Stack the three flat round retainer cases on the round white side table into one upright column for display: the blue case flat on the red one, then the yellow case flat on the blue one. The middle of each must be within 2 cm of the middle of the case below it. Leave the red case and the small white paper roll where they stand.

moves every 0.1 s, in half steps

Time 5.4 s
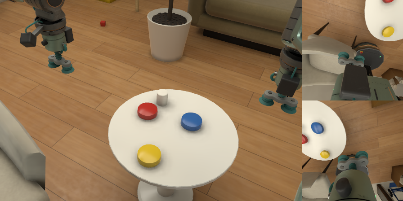C541 R575596356500600499586500449040e546526282 L445597392500600501586501449040e448514320

hold
L514508502500496500500
L536520506500488500500
L561534512500480500500
L583546516500472500500
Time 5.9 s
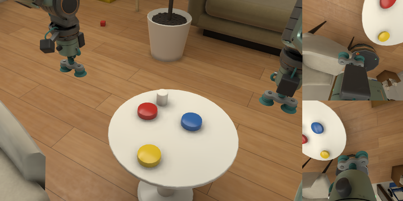C541 R575596356500600499586500449040e546526282 L454602393499600500591501458040e450516322

L594552518500470500500
L598554518500468500500
L600552519500468500500
L600552519500468498500
L600550519502470498500
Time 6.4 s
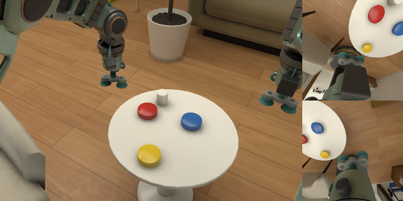C541 R575596356500600499586500449040e546526282 L481616398499600500599501485040e457525332

L600550519502470498500
L600550519502468498500
L600552521500468498500
L600554521500470500500
L598554520502470500500
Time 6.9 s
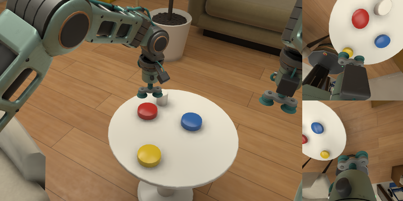C541 R575596356500600499586500449040e546526282 L507630403499600499599501513040e465540343

L596556520502468498500
L596560520502468498500
L592566519502470498500
L588572517502470498500
L569570513502472498500
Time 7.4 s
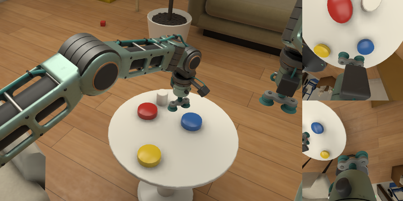C541 R575596356500600499586500449040e546526282 L529645407499600500592501538040e474568352

L543562509502476498500
L521540506502484498500
L508518501
hold
hold
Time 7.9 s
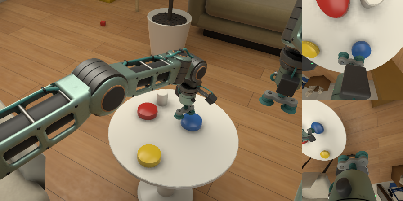C541 R575596356500600499586500449040e546526282 L535654408500600500587500549040e477582353

L500504500500500500460
L502526500
L504548499
L504552499500502500500
L502538500
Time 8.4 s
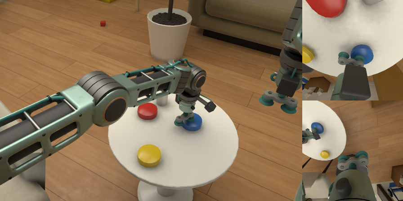C541 R575596356500600499586500449040e546526282 L536663407500600500587500548000e477590353

L500518500
L498508500500500502500
hold
L496508497
L494504497
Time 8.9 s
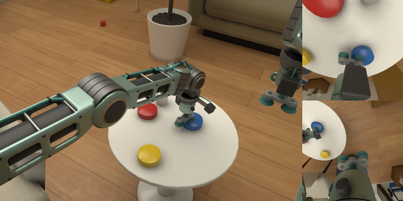C541 R575596356500600499586500449040e546526282 L536663408502600501587498548000e477591353

L492490497
L486470500
L466444507
L445430511
L426438518
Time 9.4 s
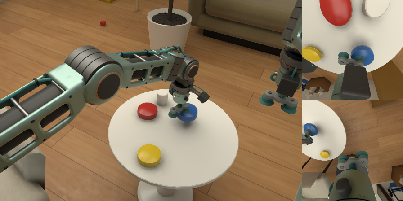C541 R575596356499600499586500449040e546526282 L529652410502600502588497548000e474575354

L415454522495500505500
L411470526
L406482527
L406494527
L410502528e471484514
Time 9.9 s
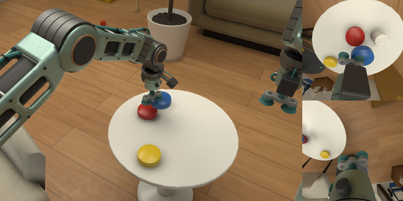C541 R575596356499600499586500449040e546526282 L505647418502600501588497548000e463558357

L430514521e484500512
L453520513
L477516506497500508500
L492506501494500509500
L498500500
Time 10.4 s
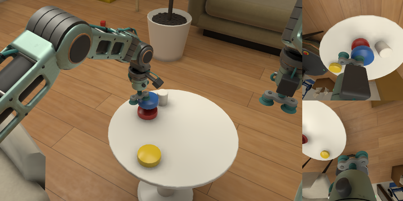C541 R575596356500600499586500449040e546526282 L496650421501600500588499548000e460558359

hold
L498502500
L498516498
L496530497
L498534498
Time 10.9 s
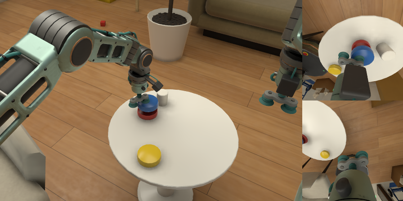C541 R575596356500600499586500449040e546526282 L496654420500600500588500548000e461560360

L498524498500500502530
L498512498
hold
hold
R500500500
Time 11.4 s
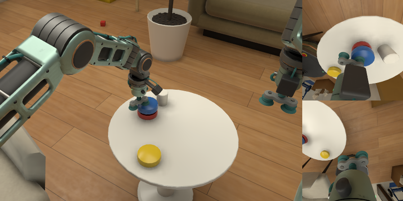C541 R575596356500600499586500449040e546526282 L496656420500600500588500548040e461562360

hold
hold
hold
L502480490
L502460474
L505454444
